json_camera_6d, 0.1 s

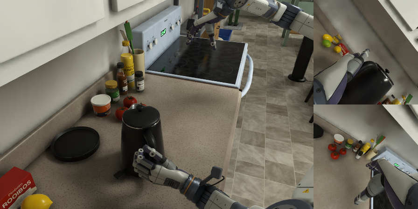R 181 -244 997, 0 84 54, -82 -31 48, 96, tips 15 -12 123, 21 106 124, 4 106 125, -13 107 122, -28 104 102. L -12 126 728, -36 -66 66, 90 -5 43, 0, tips 64 -96 80, 23 -81 105, 5 -84 111, -13 -78 106, -32 -68 91. Base. Camera 1560, 0 -84 -54
{"right": {"position": [0.181, -0.244, 0.997], "rotation": [-0.575, 0.446, -0.686, -0.818, -0.311, 0.484], "gripper": 0.096, "thumb": [0.015, -0.012, 0.123], "index": [0.021, 0.106, 0.124], "middle": [0.004, 0.106, 0.125], "ring": [-0.013, 0.107, 0.122], "little": [-0.028, 0.104, 0.102]}, "left": {"position": [-0.012, 0.126, 0.728], "rotation": [0.249, -0.753, -0.609, 0.899, -0.055, 0.435], "gripper": 0.000, "thumb": [0.064, -0.096, 0.080], "index": [0.023, -0.081, 0.105], "middle": [0.005, -0.084, 0.111], "ring": [-0.013, -0.078, 0.106], "little": [-0.032, -0.068, 0.091]}, "base": [0.000, 0.000, 0.000]}

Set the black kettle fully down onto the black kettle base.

{"right": {"position": [0.181, -0.244, 0.997], "rotation": [-0.575, 0.446, -0.686, -0.818, -0.311, 0.484], "gripper": 0.096, "thumb": [0.015, -0.012, 0.123], "index": [0.021, 0.106, 0.124], "middle": [0.004, 0.106, 0.125], "ring": [-0.013, 0.107, 0.122], "little": [-0.028, 0.104, 0.102]}, "left": {"position": [-0.004, 0.120, 0.740], "rotation": [0.248, -0.754, -0.609, 0.899, -0.056, 0.435], "gripper": 0.000, "thumb": [0.065, -0.096, 0.080], "index": [0.023, -0.081, 0.106], "middle": [0.005, -0.084, 0.111], "ring": [-0.013, -0.079, 0.106], "little": [-0.032, -0.068, 0.091]}, "base": [0.000, 0.000, 0.000]}
